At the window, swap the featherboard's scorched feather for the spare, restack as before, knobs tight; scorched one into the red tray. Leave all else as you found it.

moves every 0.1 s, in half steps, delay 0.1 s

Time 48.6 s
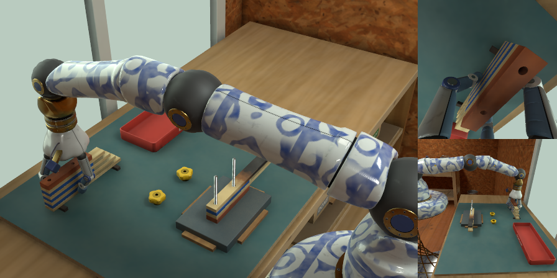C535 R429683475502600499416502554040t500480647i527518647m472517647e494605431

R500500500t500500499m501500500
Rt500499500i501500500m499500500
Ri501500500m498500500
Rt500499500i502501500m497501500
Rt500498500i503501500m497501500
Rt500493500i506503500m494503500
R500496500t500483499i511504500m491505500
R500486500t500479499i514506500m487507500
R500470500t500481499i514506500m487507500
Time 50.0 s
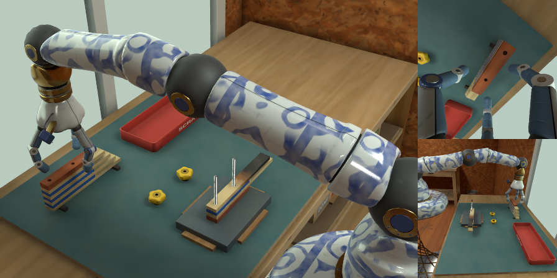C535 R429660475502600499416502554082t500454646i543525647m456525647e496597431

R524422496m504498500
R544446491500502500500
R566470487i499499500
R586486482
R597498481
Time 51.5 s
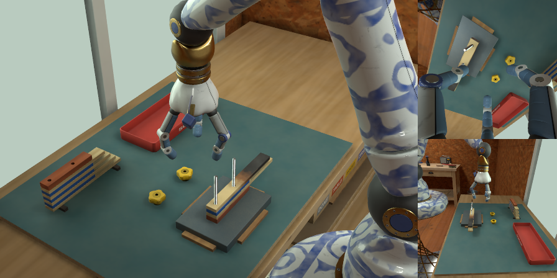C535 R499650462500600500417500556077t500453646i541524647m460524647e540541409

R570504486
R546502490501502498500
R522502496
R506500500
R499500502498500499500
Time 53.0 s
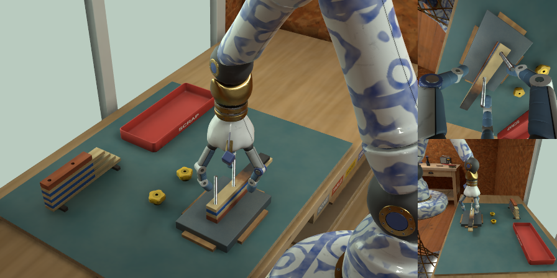C535 R510670460501600500418501557077t500453646i541524647m460524647e536545416

R500528500
R500512500
hold
hold
Rt500510500i492495500m509494500
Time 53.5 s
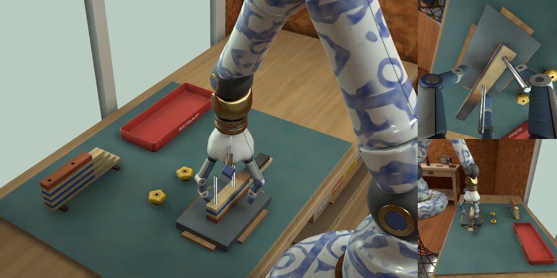C535 R510674460501600500418500557077t500453646i541524647m460524647e534546418

Rt500518502i487492500m513492500
Rt500518502i488493500
Rt500518500
Rt500513499
Rm502499499
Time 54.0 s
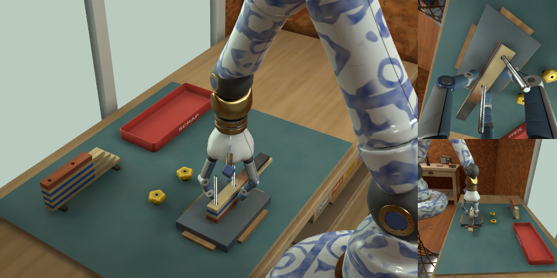C535 R510674460501600500418500557043t500478647i528517647m472517647e534546418

Ri499499499m503498499
Rt500504498i498498499
Rt500505497m502497499
Rt500507496
Ri498497499m501496500
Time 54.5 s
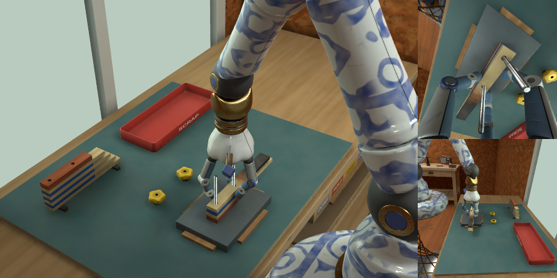C535 R510674460501600500418500557040t500480646i528517647m473517646e534546418

Rt500507497i499496499
hold
hold
R500492500
R500480500
R500466500
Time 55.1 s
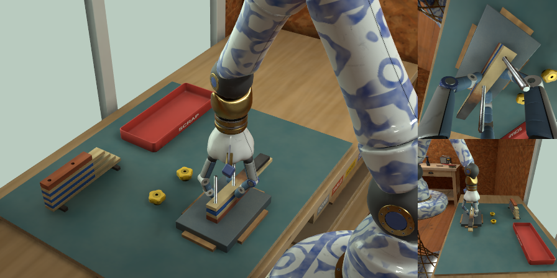C535 R510674460501600500418501557040t500481646i528517646m473517647e535546417

R500454500
R500446500
R500442500
R500442500
R500446500
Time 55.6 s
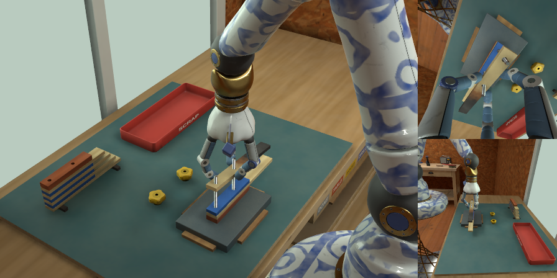C535 R510659460500600500418500557039t500481646i527517646m473516647e543540410

R500458500
R500472500
R500486500
hold
hold
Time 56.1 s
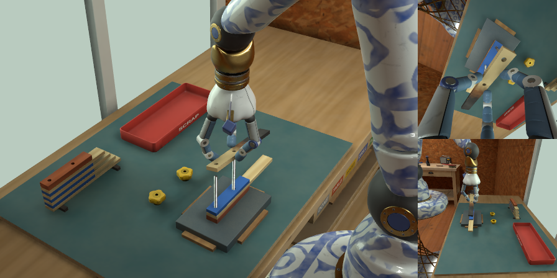C535 R510651460501600500418500557039t500482646i527517646m473516647e547539407

hold
R489500516
R480498534
R469500558502500501500
R460502576503500503500
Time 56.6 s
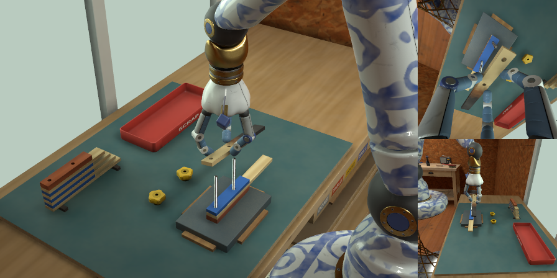C535 R507651465501600500418501557039t500482646i527517646m473516647e544540409

R454504585503498505500
R452506590505498505500
R452512590506500508500e455542550
R452516588506500508500
R452520588507498506500
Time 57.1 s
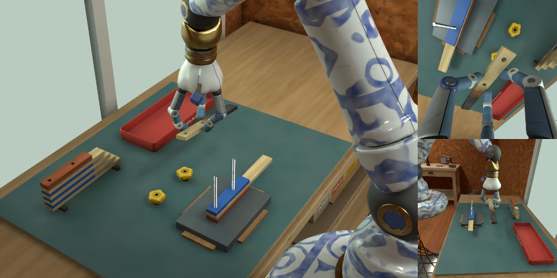C535 R492653491496600503417495556039t500482646i527517646m473516647e529553426

R452522588507498506500
R454526589506500508500
R455532587506500508500
R455536585506500508500
R456538583506500508500
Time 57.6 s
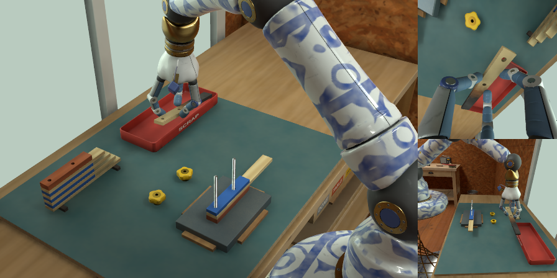C535 R479661515491599507417489555039t500482646i527517646m473516647e521572443

R457540581506498508500
R460540576506498508500
R469532558
R479522538
R490510520
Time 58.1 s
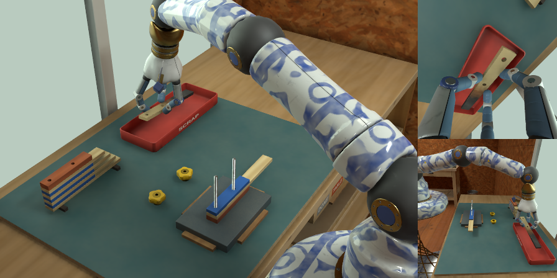C535 R470671532487599509417484554039t500482646i527517646m473516647e519599457

R496502507
hold
R500500500502500501500
hold
hold
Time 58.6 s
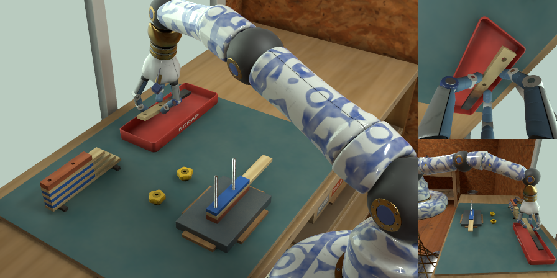C535 R469671533486599510417483554039t500482646i527517646m473516647e519600457

R496514501
R493532502501500502500
R493544502
R496546501
R498538499
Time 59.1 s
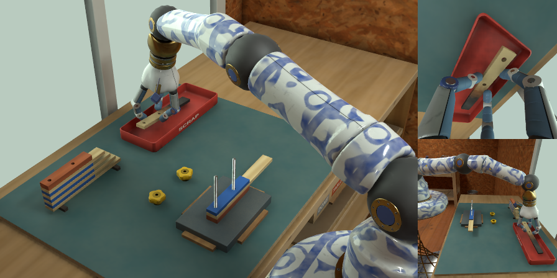C535 R468680534485598511418482554039t500482646i528517646m473516647e519605458

R500522500502500501500
R500508500
hold
hold
Rt500499501i500500501m499500500
R500496500t500499500i500500499m500500501
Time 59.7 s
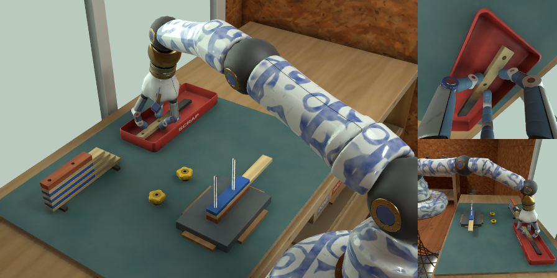C535 R468683534485598512418481553037t500483645i527516646m473516647e518605458

R500484500i501500500m499500500
R502470501t500499500i502501500m498501500
R502450499498500499500t500498499i503501500m498501499
R499432498t500493500i505503500m496503499
R493426490497500497500t500483501i509505500m492505500
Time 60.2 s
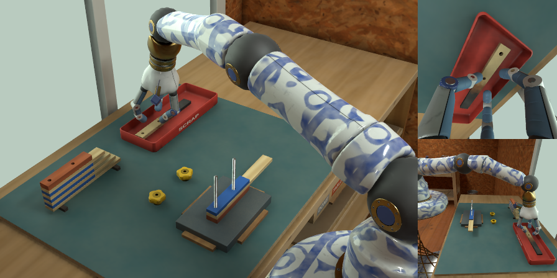C535 R468674534485598511418482554042t500481645i529517646m471516647e519601457

R485432479495500495500t500478501i513507500m488507500
R473452461495500495500t500479501i513508500m488507500
R464472444497500495500i508505500m492504499
R453488429497502495500i503502500m498501500
R445500420495502495500i499499500
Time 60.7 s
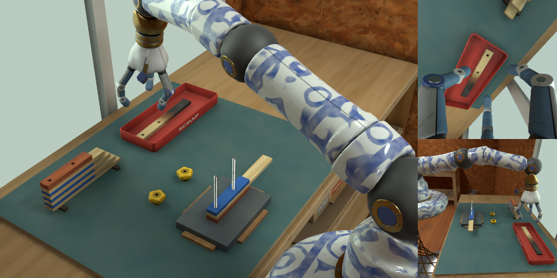C535 R462661526489599509417486554079t500456646i543525646m459524647e516596453

R443506420495500495500i497498500
R444504418495500495500
R445504416495500495500m501500500
R444504418495502495500
R446506418495502495500
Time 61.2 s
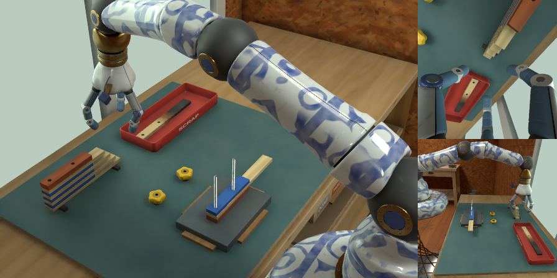C535 R446662501495600505417493555078t500454647i541524646m459524647e505589439

R444506418
R445504420497500497500
R450504428495500495500
R461504446495500495500
R475502462495502496500
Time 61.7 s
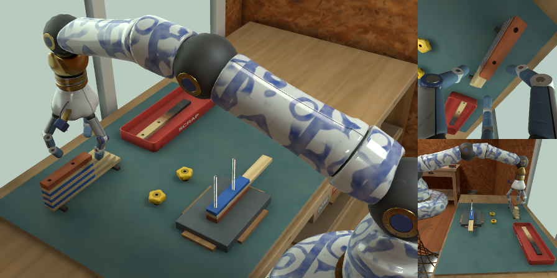C535 R432664479499600502417498556078t500454647i541524646m459524647e497593430

R491500481
R497500495
hold
hold
R500514500
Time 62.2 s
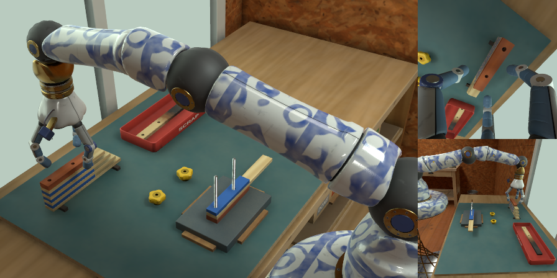C535 R429664476500600500418500557078t500454647i541524646m459524647e496595430

R501530502
R501550502
R500566500
R500564500500498500500
R500556500
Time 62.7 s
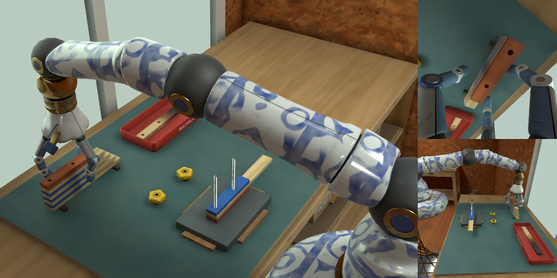C535 R429674476500600500418500557078t500454647i541524646m459524647e495599430

R500540500
R500524500
hold
R502502501
hold
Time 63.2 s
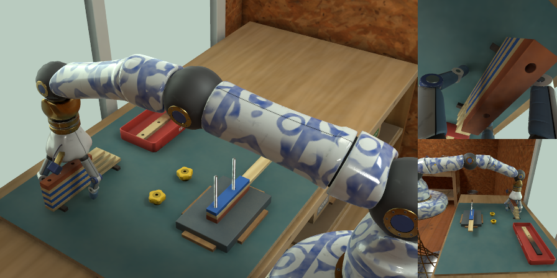C535 R429684476501600500417501556078t500454647i541524646m459524647e495603431

hold
Rt500510500i492495500m508495500
Rt500518501i487492500m513492500
Rt500518501i488493500
Rt500518500
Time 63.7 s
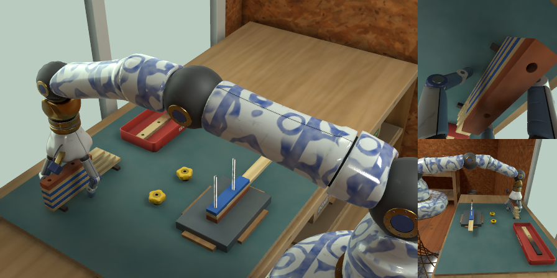C535 R430684476501600500417500556052t500469647i531518647m469518647e495603431

Rt500512499i496498500
hold
Ri498498500m502499499
Rt500505499i498498500
Rt500506499i498497500m502498499
Rt500508498
Rt500509497i499496499
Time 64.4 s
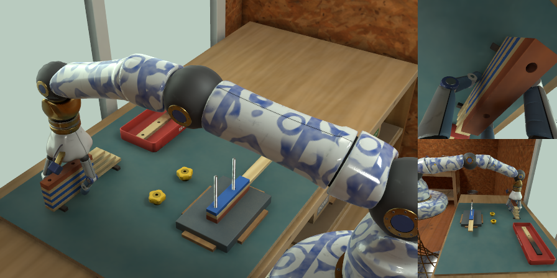C535 R430684476501600500417500556040t500480647i527517647m473517646e495603431

Rm500496500
Rt500509496i499495498
R500492500
R500484500
R500476500
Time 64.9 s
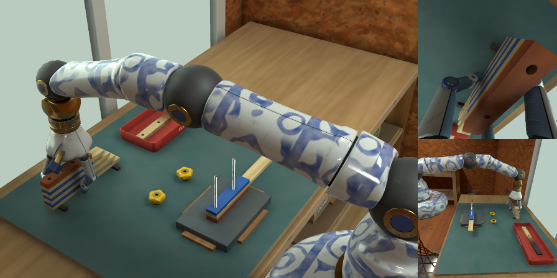C535 R430683476501600500417500556040t500481647i528517646m472517647e495603431

R500470500
R500470500
R500476500
R501486498
hold
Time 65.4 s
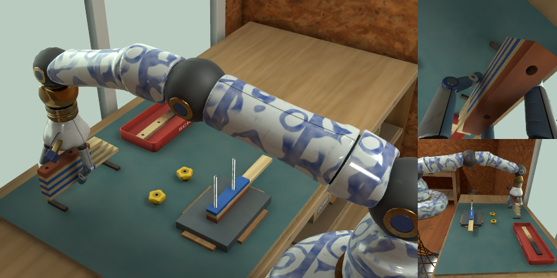C535 R429677476500600500417500556040t500482647i528517646m472517647e495599430

hold
hold
R508490500e498486491
R517480499
R529468494
R541458493
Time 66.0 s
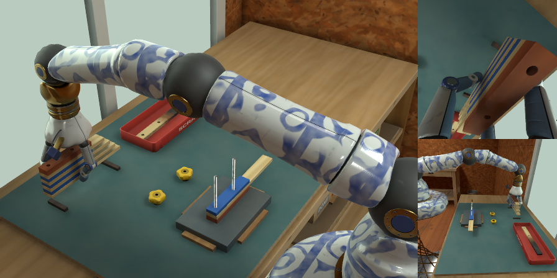C535 R432674475500600500417500556040t500482647i528517646m472517647e496592428

R555448490
R566444487501500498500
R572446487
R578450487
R582456488
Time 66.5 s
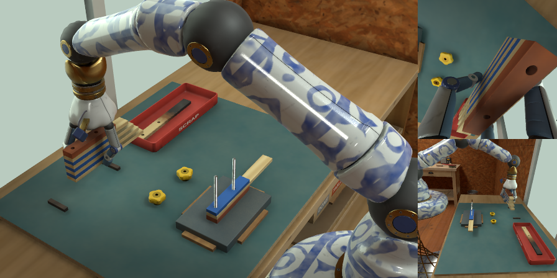C535 R447662473500600501417500556040t500482647i528517646m472517647e505572422

R585462486
R587470485
R589476485
R591484486499502498500
R593490487
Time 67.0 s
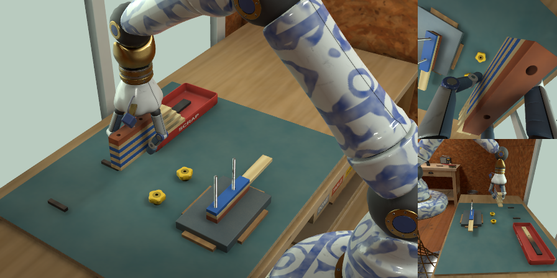C535 R473652469500600500418500557040t500482647i528517646m472517647e523551414

R591494486
R593498487501500498500
R591500486
R587500487
R576500488
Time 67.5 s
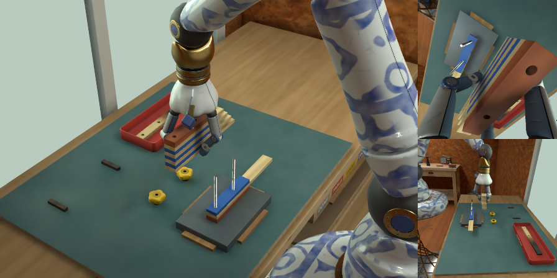C535 R498652465500600501418500557040t500482647i528517646m472517647e539542410

R563500489
R546500492
R530500496
R515498498
hold
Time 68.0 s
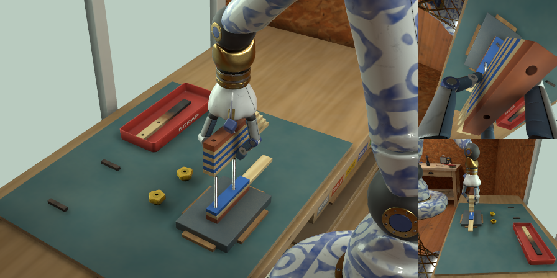C535 R511652462500600500418500557040t500482647i528517646m472517647e545540408

hold
hold
R499502502
R499506502
R499508502498502501500
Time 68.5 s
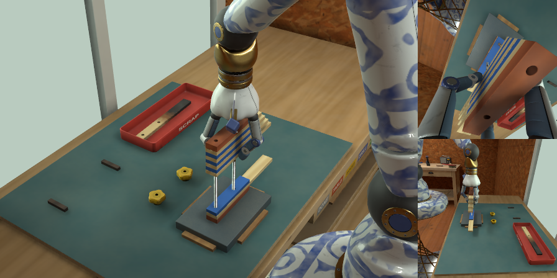C535 R512652463501600500418501557040t500482647i528517646m472517647e545540408

R501510502
R501508502498500501500
R500506500
R500506500499500502500
R501506498502500501500
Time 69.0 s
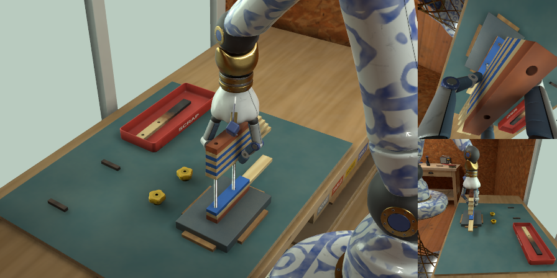C535 R512655463500600498418501558040t500482647i528517646m472517647e543541410

R501504498502500499500
R500502500505500497500
R500502500505500497500
hold
R500500500501500498500
